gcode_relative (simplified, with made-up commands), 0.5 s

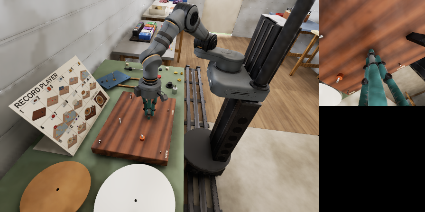R 460 298 71, 1 0 -100, 10 -100 0, 20. Base. Camera 370 890 651, 5 -75 -66, -99 -12 6

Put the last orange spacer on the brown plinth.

G91 G1 X0.5 Y-0.1 Z5.5 A0.0 B0.0 C0.0 S31.6
